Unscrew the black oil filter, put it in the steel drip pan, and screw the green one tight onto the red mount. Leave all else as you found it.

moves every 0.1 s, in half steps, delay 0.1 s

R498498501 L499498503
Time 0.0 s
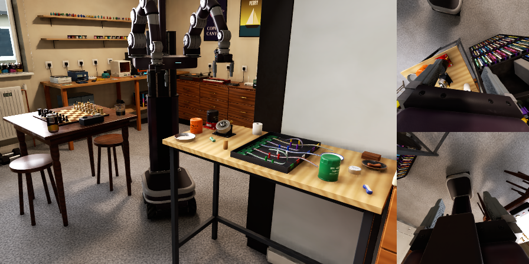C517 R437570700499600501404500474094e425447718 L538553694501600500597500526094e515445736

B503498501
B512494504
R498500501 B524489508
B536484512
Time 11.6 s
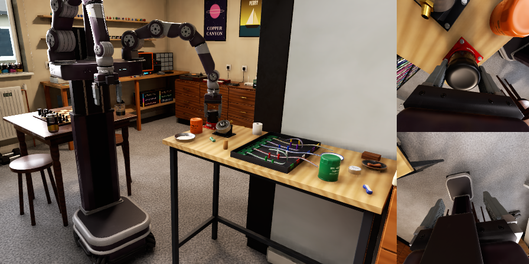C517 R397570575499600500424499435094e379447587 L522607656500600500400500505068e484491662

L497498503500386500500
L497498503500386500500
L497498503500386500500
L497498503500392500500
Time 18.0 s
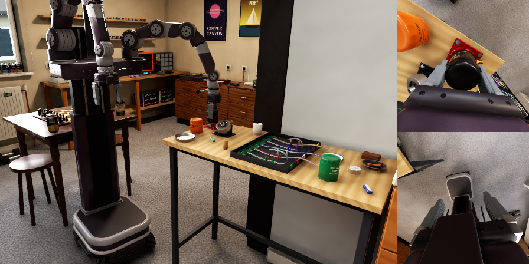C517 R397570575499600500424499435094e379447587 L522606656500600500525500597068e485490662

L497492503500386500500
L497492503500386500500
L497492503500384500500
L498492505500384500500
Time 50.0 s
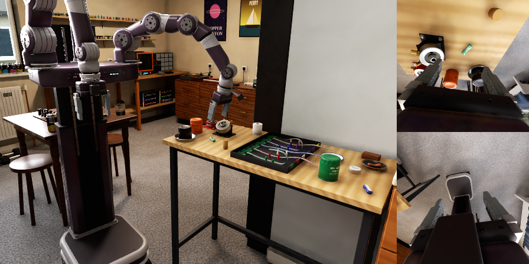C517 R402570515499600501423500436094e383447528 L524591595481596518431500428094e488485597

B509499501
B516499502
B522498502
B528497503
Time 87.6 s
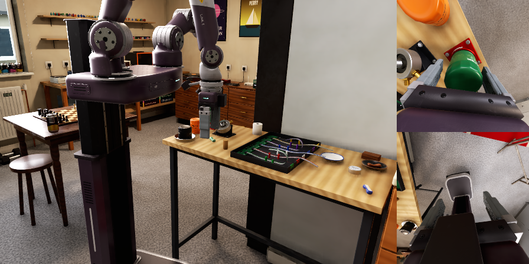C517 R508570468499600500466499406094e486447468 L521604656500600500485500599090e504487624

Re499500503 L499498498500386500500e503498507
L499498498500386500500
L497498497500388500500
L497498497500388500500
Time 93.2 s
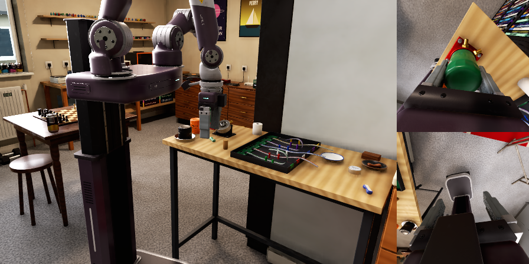C517 R508570468499600500466499406094e486447468 L521604657500600500596500473069e504487624

L497500497500502500521
hold
hold
hold
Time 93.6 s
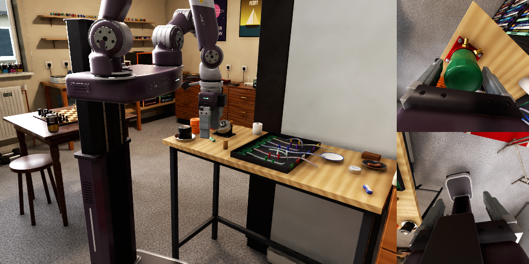C517 R508570468499600500466499406094e486447468 L521604656500600500596501473090e504487624

L500496500500492500500
L499496498500458500500
L499498498500420500500
L497498499500400500500
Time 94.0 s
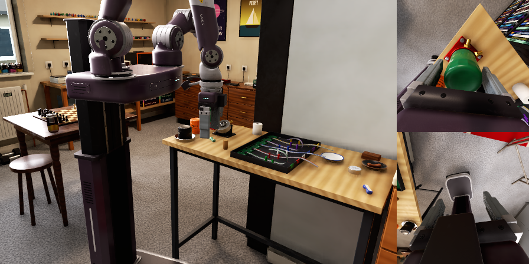C517 R508570468499600500466499406094e486447468 L521604656499600500600501493090e504487624

L497498499500396500500
L497498499500398500500
L499498498500398500500
L499498498500396500500
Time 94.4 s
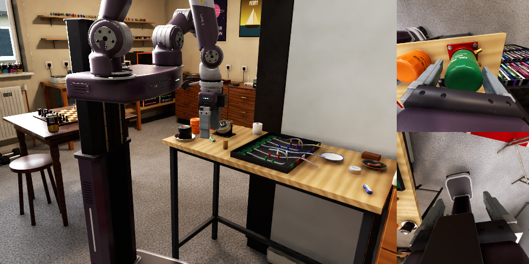C517 R508570468499600500466499406094e486447468 L521604656500600500583500555090e504487624

L499498498500398500500
L497498499500398500500
L497496499501398502500
L497496499500396500500
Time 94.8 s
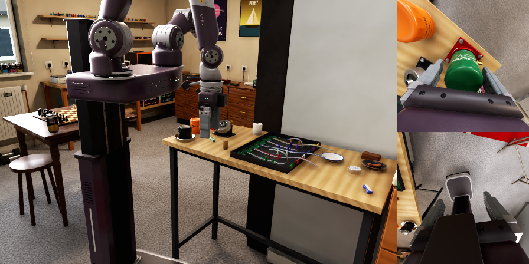C517 R508570468499600500466499406094e486447468 L521604656500600500513500599090e504487624

L499498498500396500500
L499498498498398501500
L499498498498398501500
L497498499500398500500
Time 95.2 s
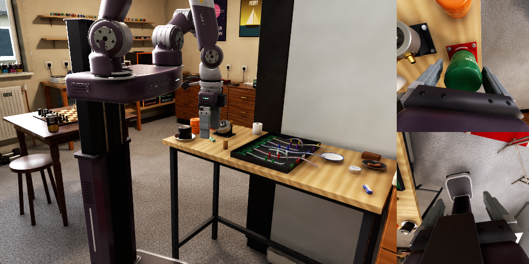C517 R508570468499600500466499406094e486447468 L521604656500600500449500586090e504487624

L497498499500398500500
L499498498500398500500
L499498498500398500500
L499498498500398500500
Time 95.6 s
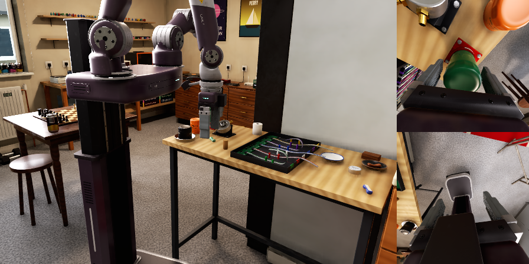C517 R508570468499600500466499406094e486447468 L521604656500600499402500518090e504487624

L497498499500404500500
L497498499500438500500
hold
hold
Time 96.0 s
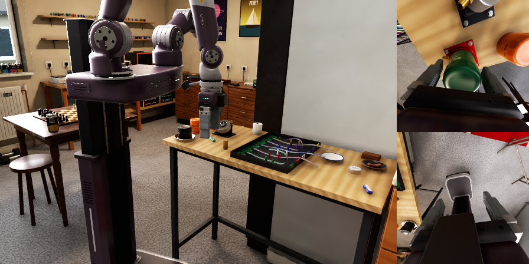C517 R508570468499600500466499406094e486447468 L521604656500600500407500463090e504487624

L499498498500502500460
L499498498500500500460
L500498500500500500460
L497498497500500500490
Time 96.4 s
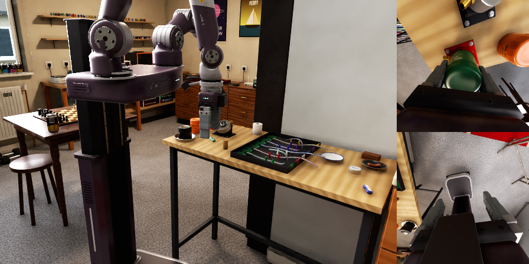C517 R508570468499600500466499406094e486447468 L521604656500600500407500464069e504487624

L497498497500506500490
L497498497500536500490
L497498497500570500500
L497498497500588500500
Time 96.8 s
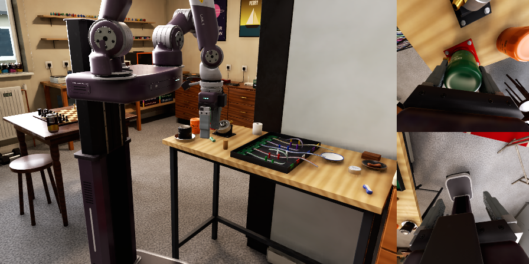C517 R508570468499600500466499406094e486447468 L521604656500600500402500480069e504487624

L497498497502590499500
L497498499502590499500
L497498497500592500500
L497498497500592500500
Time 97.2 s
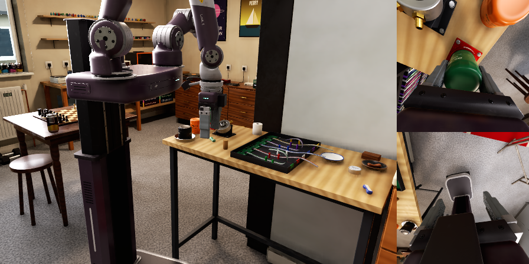C517 R508570468499600500466499406094e486447468 L521604657500600500410500543069e504487624

L497498497500586500500
L497498497499558498500
hold
hold
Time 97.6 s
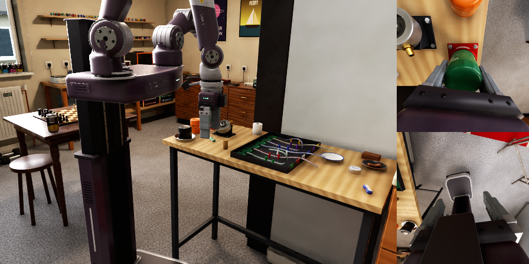C517 R508570468499600500466499406094e486447468 L521604657500600500438500578069e504487624

hold
L497498497499552498500
Re499500503 L498498496499598498500e503498507
L497498497499616498500
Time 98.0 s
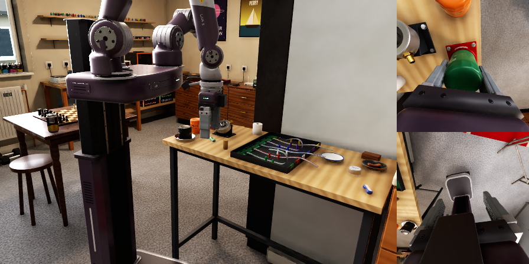C517 R508570468499600500466499406094e486447468 L521604657500600500449500586069e504487624

L497498497500618500500
L497498497500620500500
L497498497499620498500
L498498496499620498500
